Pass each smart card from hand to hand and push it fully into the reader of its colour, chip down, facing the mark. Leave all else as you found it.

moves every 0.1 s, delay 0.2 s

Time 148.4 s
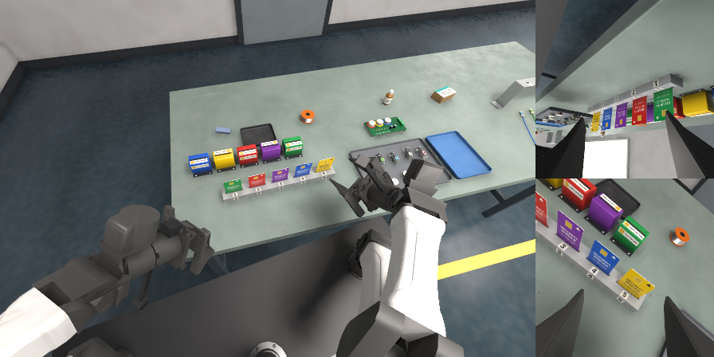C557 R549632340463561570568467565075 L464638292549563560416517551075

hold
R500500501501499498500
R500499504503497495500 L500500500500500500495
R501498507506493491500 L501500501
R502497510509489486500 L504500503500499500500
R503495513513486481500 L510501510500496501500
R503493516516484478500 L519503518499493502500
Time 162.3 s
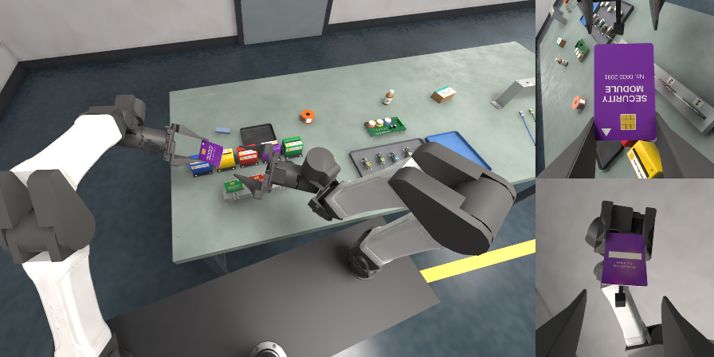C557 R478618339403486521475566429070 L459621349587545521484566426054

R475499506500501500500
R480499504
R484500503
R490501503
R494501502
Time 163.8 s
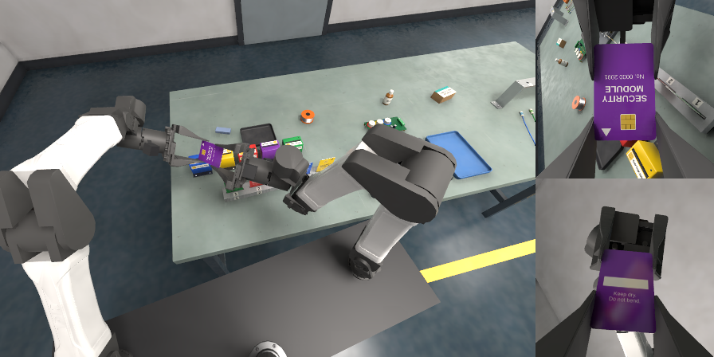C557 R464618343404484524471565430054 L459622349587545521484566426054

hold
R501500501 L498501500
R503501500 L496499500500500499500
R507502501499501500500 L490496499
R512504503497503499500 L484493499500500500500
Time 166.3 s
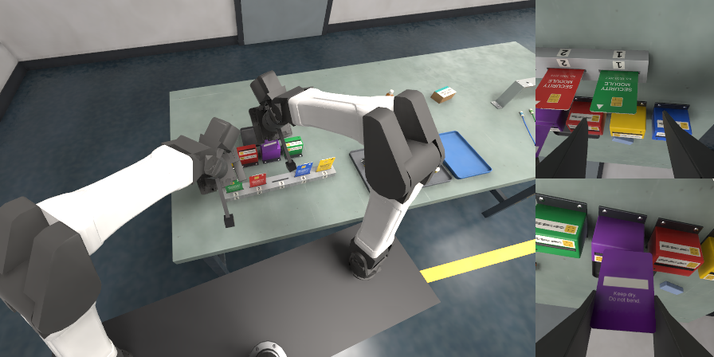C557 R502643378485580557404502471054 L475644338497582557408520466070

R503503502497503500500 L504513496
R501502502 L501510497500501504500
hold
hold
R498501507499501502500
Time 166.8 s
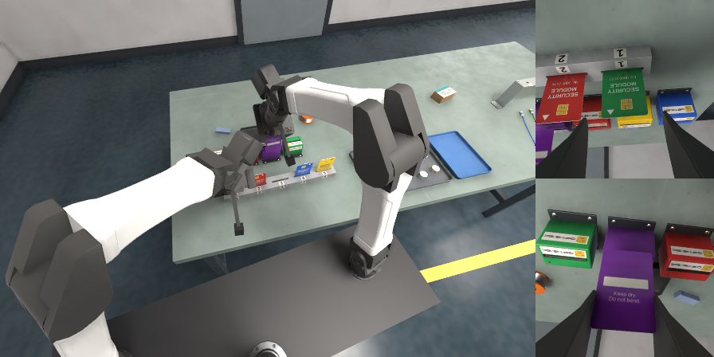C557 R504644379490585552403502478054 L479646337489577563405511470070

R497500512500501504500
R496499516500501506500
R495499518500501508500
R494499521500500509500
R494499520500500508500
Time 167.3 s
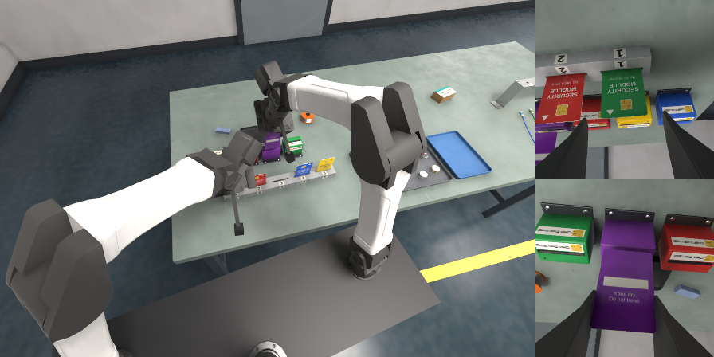C557 R503643383486584552402497478054 L479646337489577563405511470070

R495499515501501506500
R496500510
hold
R499502505500500501500
R499501504
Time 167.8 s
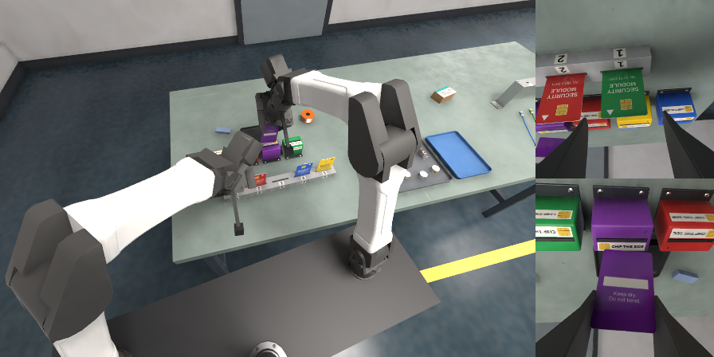C557 R501643389479582552403489479054 L479646337489577563405511470070

hold
hold
R498505501499500500500
R498509499497499499500
R499511499
R500511499497500499500
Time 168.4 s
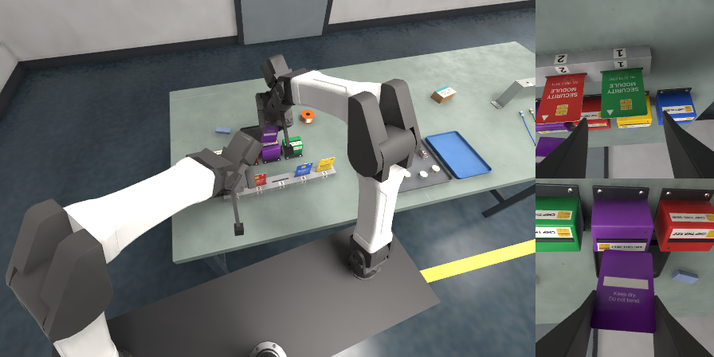C557 R501643388479583552403488478054 L479646337489577563405511470070

R500510500
R499511499
R500505503502500500500
R501501506506500501500
R503502505506500499500
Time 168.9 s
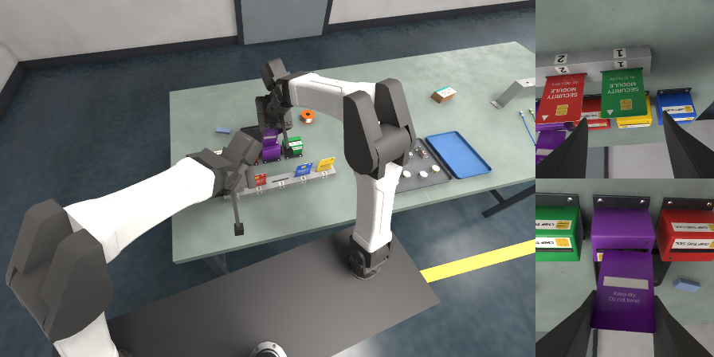C557 R501647388480584550403489479054 L479646337489577563405511470070

R504504502504499495500
R507509500501500491500
R509515496499500488500
R505519494497499487500
R499519491496498490500
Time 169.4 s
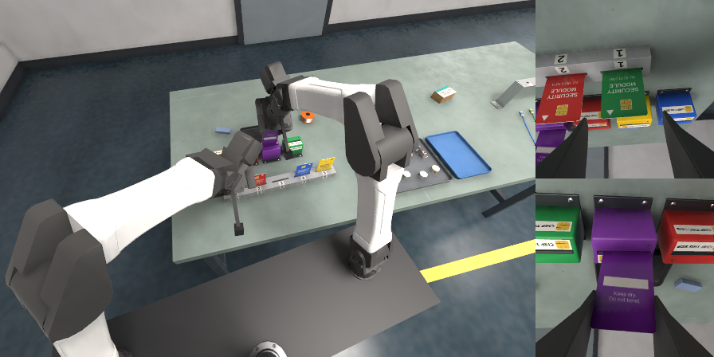C557 R501647388481583553403492478054 L479646337489577563405511470070

R500516491
R501514492496498495500
R502512492
hold
R503514491 L499506500500500502500
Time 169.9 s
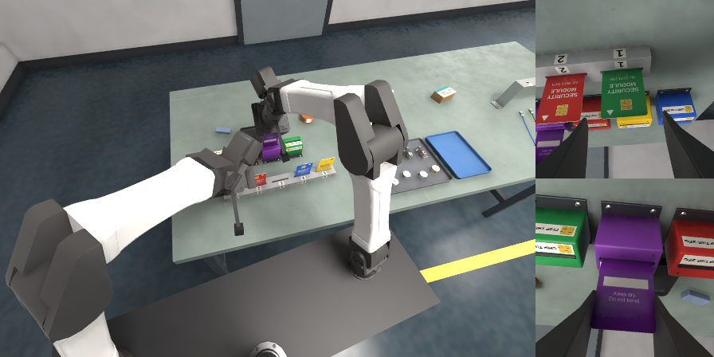C557 R501650388489584553402501478054 L479646337489577563405511470070

R504525489494498496500 L496509503
R507537486492498496500 L493512507500499502500
R509542483490498495500 L495516510500499502500
R510544479489498494500 L495520513501499502500
R511544477488498493500 L495521517
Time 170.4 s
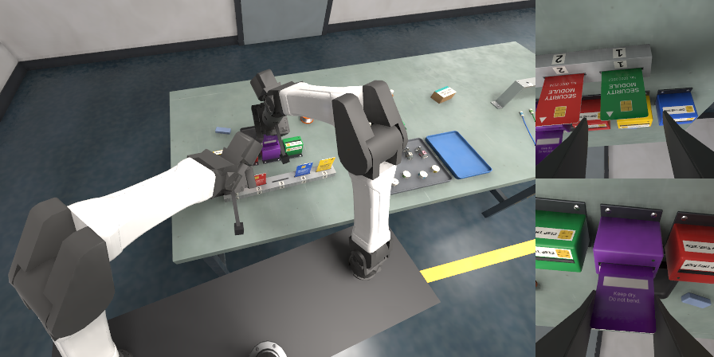C557 R501653388489584553402501478054 L478648338488576564405511469070

R514548475486498493500 L496519519502500500500
R515547472485498492500 L497516517
R515546468484498492500 L500512515
R518547467483498491500 L500509511
R517547467 L500507509
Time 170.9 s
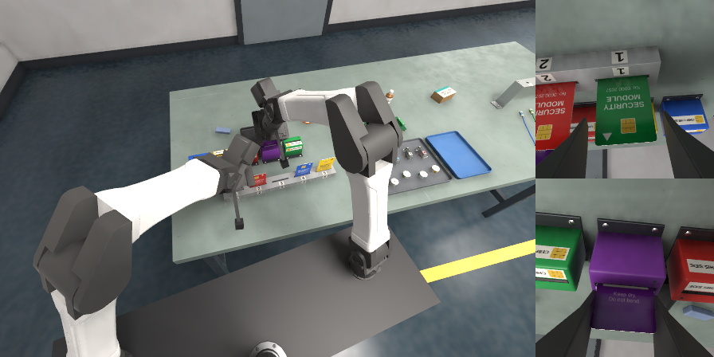C557 R501658387489584553402501478054 L476655345487575565406511469070

R513537476488498493500
R507526486492498496500 L500503504500500500480
R504517494496499498500
R499509499499499499500 L500502503
R499507500500499500500 L500502503500500500494
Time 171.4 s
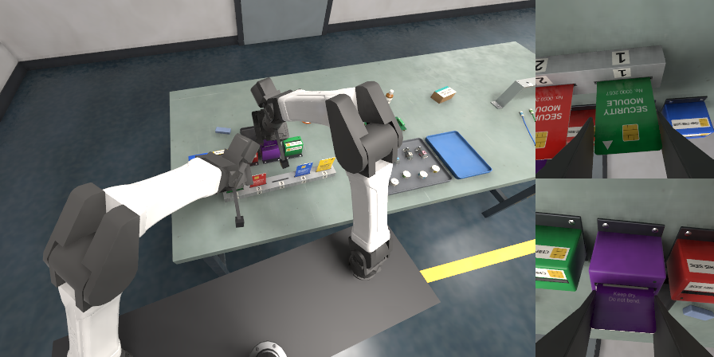C557 R501658388489584553402501478054 L476657347487574565406511469054

hold
hold
R499507499499499500517 L500494502501500499500
R500505499 L500486502
R500502498 L500479501
R500497497 L501473500
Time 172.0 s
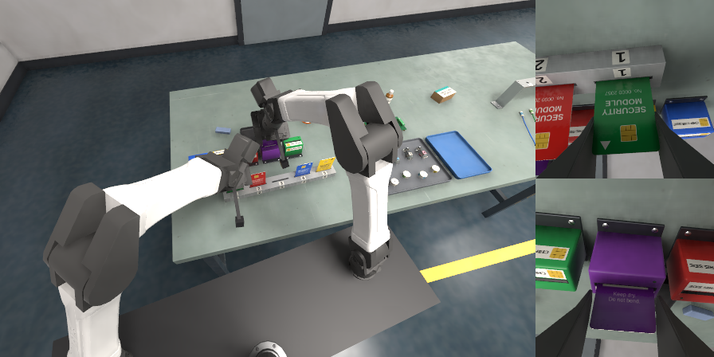C557 R501658388489584553402501478070 L476657347487575565406511469053

R500489496500500500500 L499469498502500496500
R500480495501500502500 L495467497502500492500
R503472492501501506500 L494463498504500484500
R505469487499503510500 L490463498505500477500
R502469481497504517500 L486464498507501472500
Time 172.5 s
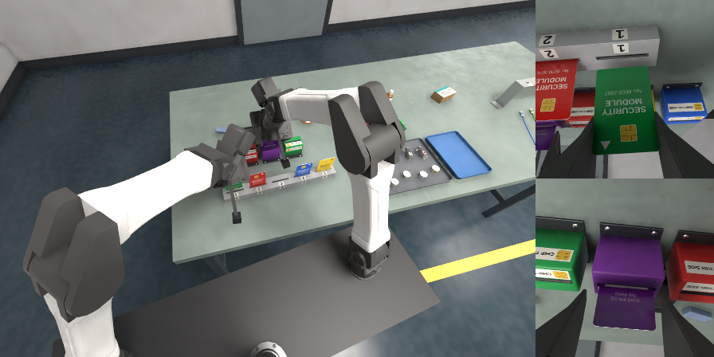C557 R502655386488585552402500478071 L475647346491575566406517469053

R499472479496505523500 L485466498507502469500
R496476476495505528500 L485467498508502467500
R493478474495505532500 L486468498508502466500
R488478473495505533500 L486470498509502466500
R484477473495504534500 L485472499509502467500
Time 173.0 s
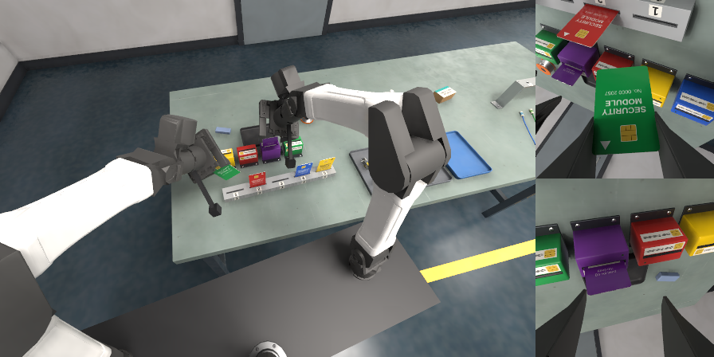C557 R501642377463579549407465485071 L469631346527562574425562476053

R481476472495503534500 L484479498508501467500
R479477468495501534500 L484486498506501467500
R476478465495500534500 L483489496506502467500
R475479463495499533500 L484489496507502469500
R471482462494498532500 L486495495506502473500
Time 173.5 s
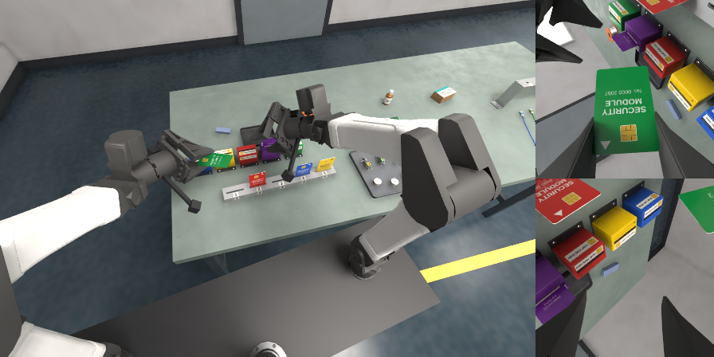C557 R493633364430555546436424494071 L462623346553533578464592485053

R470484464493496530500 L488500495504503477500
R472484469493496527500 L491502496502503484500
R476487474494497522500 L494502497500502490500
R482492479495498516500
R489497486497498510500 L498504499499500498500
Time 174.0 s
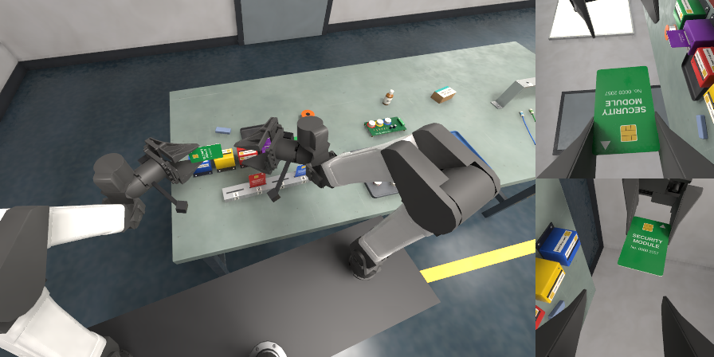C557 R478623347409514539486401503071 L455618344563498578506600497053

R495500492498499505500
hold
hold
hold
R496502502
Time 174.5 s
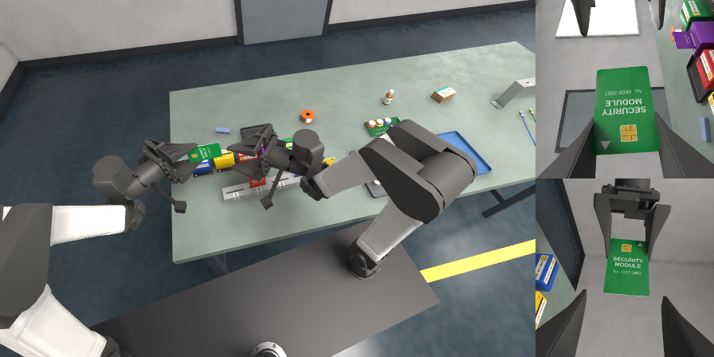C557 R474621343407503537499400506071 L455617344563496578509600498053

R491501506
R484499509499499500500
R480497511
R476498511
R476501510500500500500
R478503508
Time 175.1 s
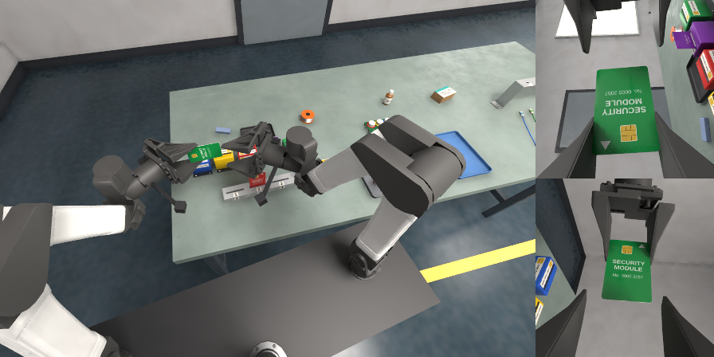C557 R470621345407503536499400506071 L455617344563496578509600498053

R481503507
R485502506
R490502504
R494502503
hold
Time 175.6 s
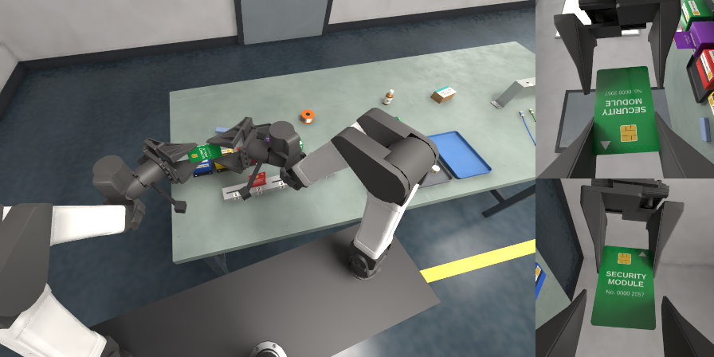C557 R461620349407503536499400506071 L455617344563496578509600498053

hold
hold
R497502502499500500480
hold
hold
R498501501499500500494
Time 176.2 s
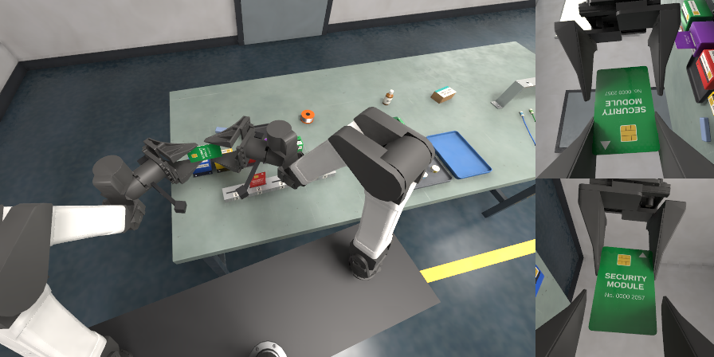C557 R460621349407503536499400506064 L455617344563496578509600498053

hold
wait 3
L499505499499500499517
L499504499
R500501501 L499502498
R503501500 L498500496500500500500
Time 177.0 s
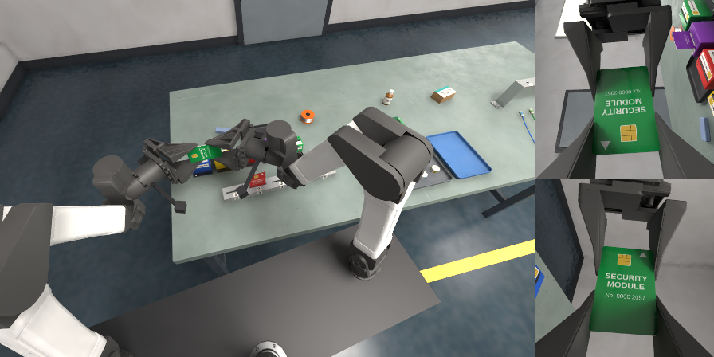C557 R460621349407503536499400506053 L455618344563496578509600498055

R507501499500500498500 L495499490
R513502500501500496500 L492497485501500502500
R522503505503502492500 L493498484501499505500
R529505510505503487500 L499501486500498510500
R535506517507503480500 L512506491498498516500
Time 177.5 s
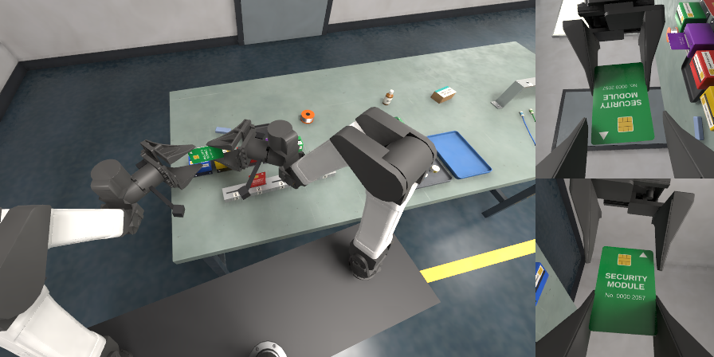C557 R462621350407505536497400505053 L454619341563498578508600496070

R539507523508503474500 L522509497497498523500
R541506527509503471500 L533515500495499528500
R543507527509502469500 L536519502494498531500
R544512525507501468500 L537523503493498533500
R544517525506500467500 L536525504492499534500
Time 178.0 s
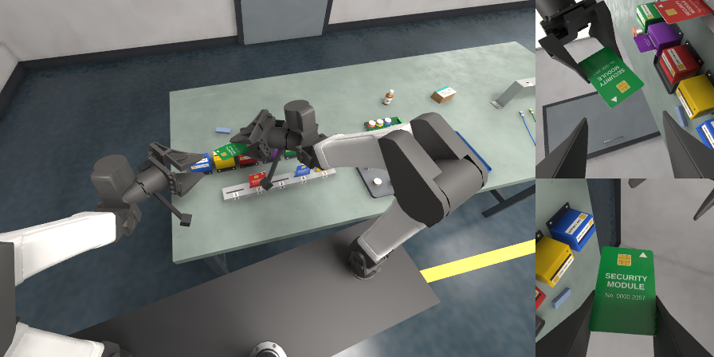C557 R478627359416533543462408497053 L461623338558520579479597491070

R544516526506499466500 L538522503492499534500
R544515528505498466500 L539520502493499534500
R546514528504498467500 L537522501493499534500
R548514528503497467500 L535524502492499534500
R547514527502496467500 L534524502492499533500
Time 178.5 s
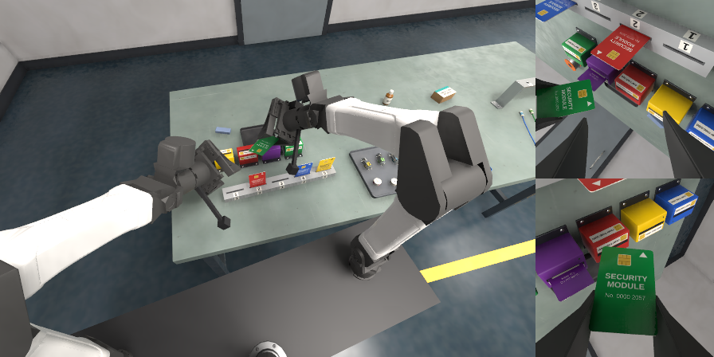C557 R500635371445569548418443488053 L479635340533557575431569478070

R543514526502496469500 L534521503493499532500
R536512521501496475500 L530517502494499527500
R528508515500497481500 L524514501496499521500
R517505510500498488500 L514511498497500514500
R509503506500499494500 L507508499498500508500
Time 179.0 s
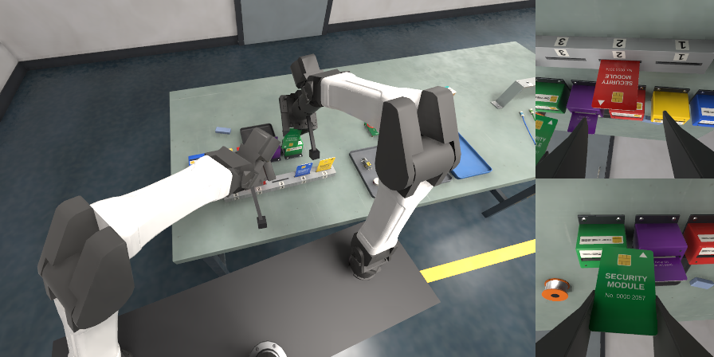C557 R519641382480585550403488481053 L493644342499573569409527469070

hold
hold
hold
R500501506500500501500
R498501512502500503500
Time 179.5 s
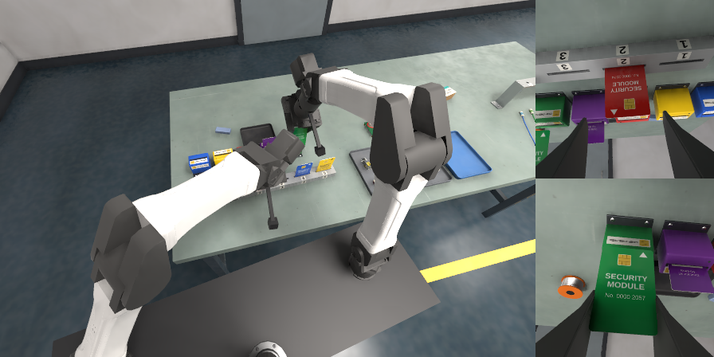C557 R525642385490586549402501478053 L499646342487574566406512469070

R497502518503500506500
R496503521504501508500
R496503522504501508500
R495502521504500507500
R496501516503500505500
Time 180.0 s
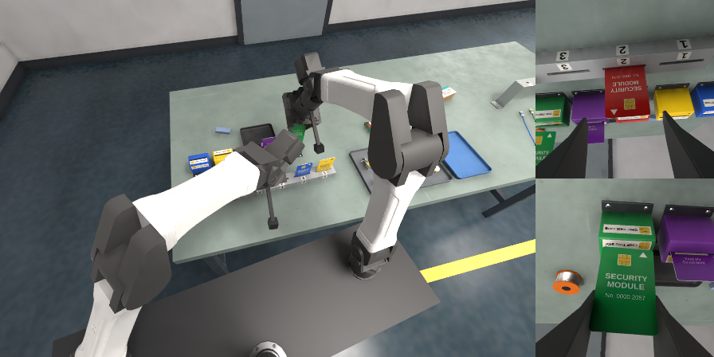C557 R524643390484584552402494479053 L499646342487574566406512469070

R497500511502500504500
hold
hold
hold
R499504502500500500500
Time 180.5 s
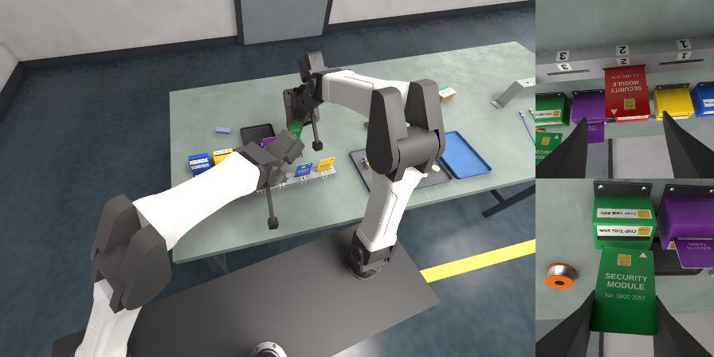C557 R522644394479581554403489478053 L499646342487574566406512469070

R499508500499500500500
R500512500498500499500
R501514499497500499500
R501515499496500499500
R499512499
R498504501502500501500
R499499502506501501500
